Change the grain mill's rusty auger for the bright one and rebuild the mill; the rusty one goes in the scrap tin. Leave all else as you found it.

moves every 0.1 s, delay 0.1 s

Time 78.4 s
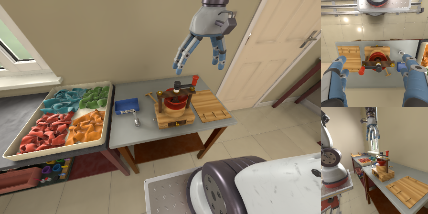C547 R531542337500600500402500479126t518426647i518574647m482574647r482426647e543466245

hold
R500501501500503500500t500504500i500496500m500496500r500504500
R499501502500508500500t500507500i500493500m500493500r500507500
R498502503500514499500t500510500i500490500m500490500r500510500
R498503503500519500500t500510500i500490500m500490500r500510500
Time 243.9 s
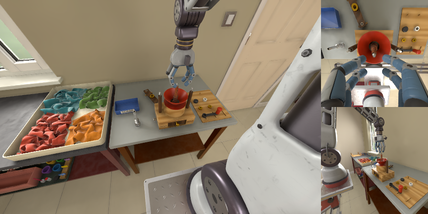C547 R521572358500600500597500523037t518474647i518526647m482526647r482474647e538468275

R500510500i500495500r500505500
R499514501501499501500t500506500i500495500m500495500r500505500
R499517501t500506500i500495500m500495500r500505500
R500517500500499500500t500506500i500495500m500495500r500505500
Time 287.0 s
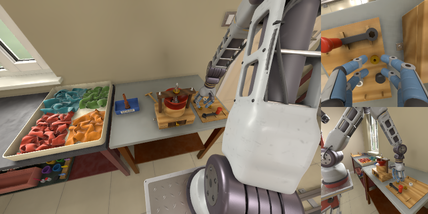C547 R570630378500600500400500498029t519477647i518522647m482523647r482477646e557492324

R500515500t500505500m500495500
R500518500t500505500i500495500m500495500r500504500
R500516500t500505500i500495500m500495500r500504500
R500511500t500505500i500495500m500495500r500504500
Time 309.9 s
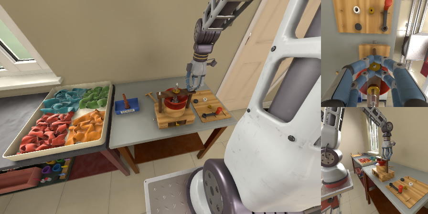C547 R542587367500600500518500402000t519494646i518505645m482506646r482495645e542471290

hold
hold
R500500500500498500500t500509496i500488494m500486493r500512494
R500499500500495500500t500502499i500497499m500496498r500502499
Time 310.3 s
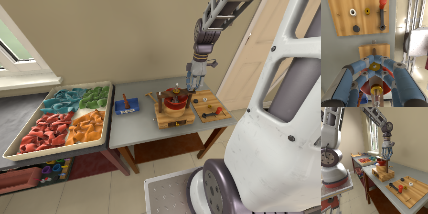C547 R542587367500600500517500401000t519494646i518505645m482506646r482495645e542471290

R500500500500489500500t500497500i500504501m500503500r500496501
R500500500500481500500t500493501i500507501m500507501r500493501
R500500500500466500500t500492501i500510501m500509501r500491501
R500499500500452500500i500510501m500508501r500491501
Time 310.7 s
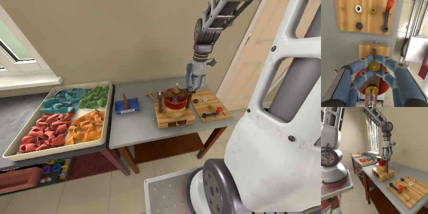C547 R542587367500600500537500407005t519489646i518510646m482510646r482490646e542471289

R500499500500444500500i500505500m500504500r500495500
R500499500500442500500i500501500
R500499500500442500500
R500499500500442500500
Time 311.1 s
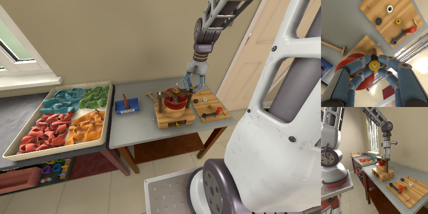C547 R542587367500600500592500461015t519485647i518516646m482516647r482484646e542471289

R500499500499442500500
R500499500499442500500
R500500500500442501500
R500500500500442501500
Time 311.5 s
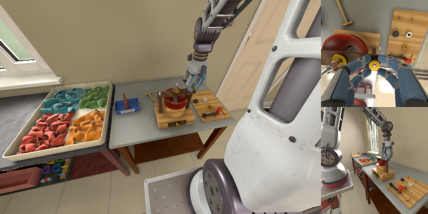C547 R542586367500600500586500551015t519485647i518516647m482516647r482484646e542471289

R500500500500442500500
R500500500500442500500
R500500500500442500500
R500500500499442500500
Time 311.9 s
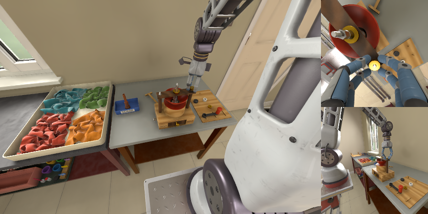C547 R542586367500600500520500598015t519485647i518516647m482516647r482484646e542471289

R500500500499442500500
R500500500500442500500r500501500
R500500500500442500500
R500500500500442500500
